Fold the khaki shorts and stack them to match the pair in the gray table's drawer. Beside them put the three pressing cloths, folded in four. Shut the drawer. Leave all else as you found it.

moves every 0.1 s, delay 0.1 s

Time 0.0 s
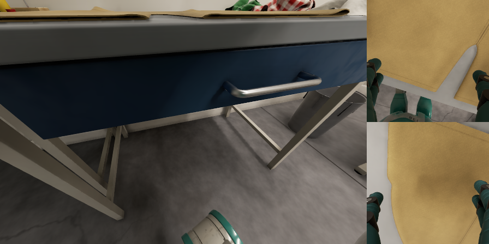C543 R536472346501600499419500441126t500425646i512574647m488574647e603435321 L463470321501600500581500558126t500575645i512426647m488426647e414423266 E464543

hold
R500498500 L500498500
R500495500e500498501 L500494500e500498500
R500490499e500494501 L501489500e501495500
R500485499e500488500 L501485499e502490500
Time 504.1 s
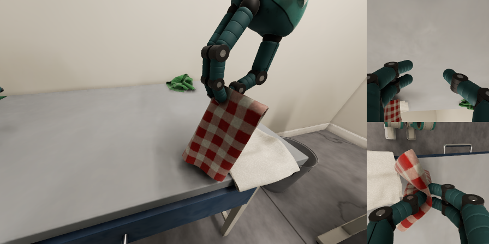C535 R515518294462591482412459477000t500491644i512508645m488508646e610482296 L406521304535592519471491595044t500531645i512471646m488470647e371440224 E486534

hold
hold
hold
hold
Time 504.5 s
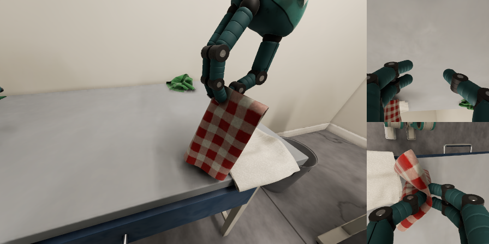C535 R515518294462591482412459477000t500491644i512508645m488508646e610482296 L406521304535592519471491595044t500531645i512471646m488470647e371440224 E486534

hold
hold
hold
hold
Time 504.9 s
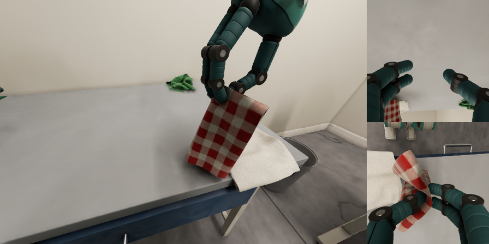C535 R515518294462591482412459477000t500491644i512508645m488508646e610482296 L406521304535592519471491595044t500531645i512471646m488470647e371440224 E486534

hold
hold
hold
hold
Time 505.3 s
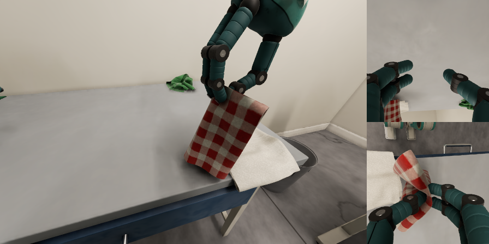C535 R515518294462591482412459477000t500491644i512508645m488508646e610482296 L406521304535592519471491595044t500531645i512471646m488470647e371440224 E486534

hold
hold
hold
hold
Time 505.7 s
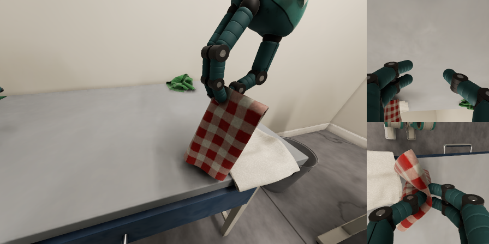C535 R515518294462591482412459477000t500491644i512508645m488508646e610482296 L406521304535592519471491595044t500531645i512471646m488470647e371440224 E486534

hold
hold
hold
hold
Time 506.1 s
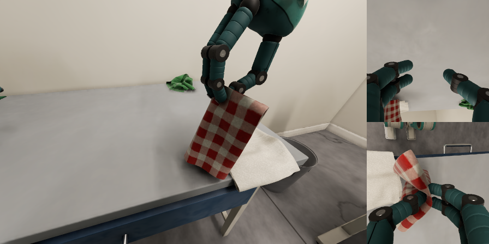C535 R515518294462591482412459477000t500491644i512508645m488508646e610482296 L406521304535592519471491595044t500531645i512471646m488470647e371440224 E486534

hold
R513495506499500493500
R525490511498499487500
R530488513498499485500
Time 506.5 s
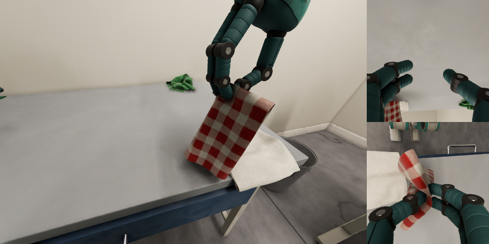C535 R521516296471594481408467477000t500491644i512508645m488508646e610478297 L406521304535592519471491595044t500531645i512471646m488470647e371440224 E486534

R530490512499499485500
R530490512499498485500
R530491512499498485500
R531496510501499486500e504482498
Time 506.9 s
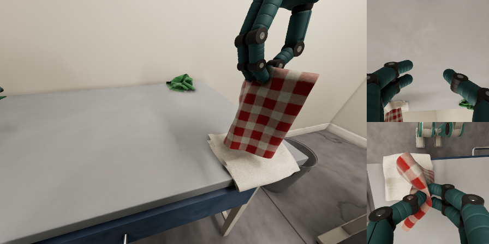C535 R535512301493598479404488475000t500491644i512507645m488508646e610471298 L406521304535592519471491595044t500531645i512471646m488470647e371440224 E486534

R532500508502500486500e508477495
R533501507503500487500e509478493
R532503506503500487500e509480493
R530504505503500487500e507485494 Le501497501
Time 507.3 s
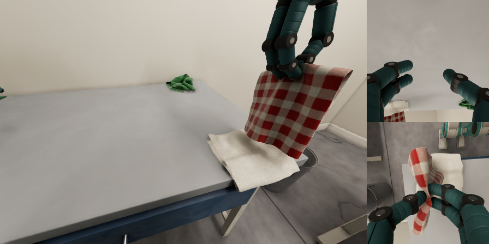C535 R549513305513598483404508475000t500491644i512507645m488508646e614462295 L406521304535592519471491595044t500531645i512471646m488470647e371440224 E486534

R525505504504500488500e504489496
R514509501504500491500e499493500
R503513497504500492500e494500506
R495515495505499493500e488503511
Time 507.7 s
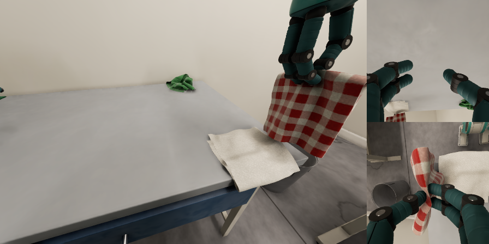C535 R557517305527596488406524476000t500491644i512507645m488508646e613459295 L406521304535592519471491595044t500531645i512471646m488470647e371439224 E486534

R490516494505499494500e483503514
R485516493506499494500e478503517
R481515493506498494500e472503520
R478516492506498494500e466502522
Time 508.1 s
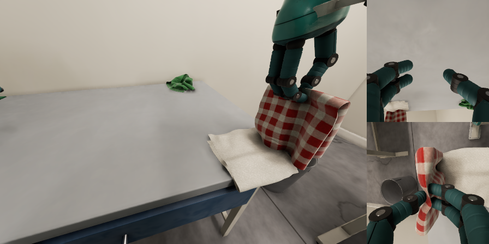C535 R551523303536593497409535476000t500491644i512507645m488508646e604461303 L406521304535592520471491595044t500531645i512471646m488470647e371439224 E486534

R476517492506499494500e460500522
R475517492506498494500e455497521
R475518492506498493500e451496519
R476519492506498493500e448496516
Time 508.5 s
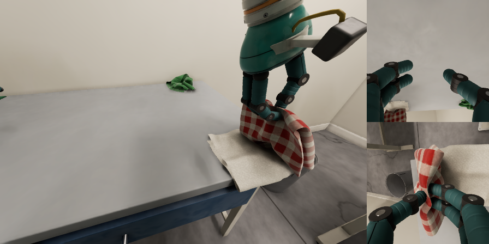C535 R541531299546589507414546477000t500491644i512507645m488508646e584460312 L406521304535592519471491595044t500531645i512471646m488470647e371439224 E486534

R476518493506498494500e448495512
R479519494504499495500e452499507
R481518495502499495500e461505504
R483517495501500496500e466506502
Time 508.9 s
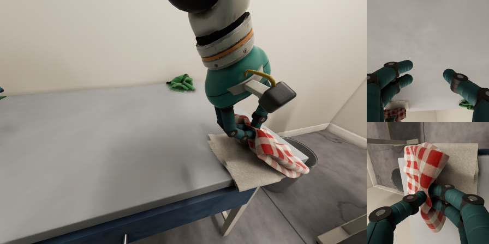C535 R531540296554583514420556479000t500491644i512507645m488508646e563460315 L406521304535592519471491595044t500531645i512471646m488470647e371439224 E486534

R485517496501500497500e468504500
R488513497501500497500e475504499
R491511498e483507499
R493511498500500498500
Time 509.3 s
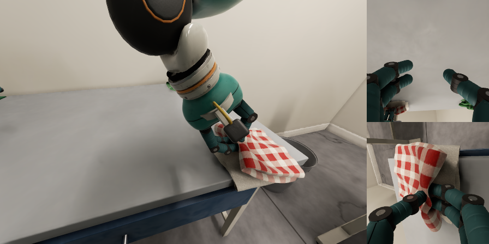C535 R526545295557581515422559480000t500491644i512507645m488508646e552462315 L406521304535592519471491595044t500531645i512471646m488470647e371439224 E486534

R494509498 L500500500
R496504499501500499500
hold
hold
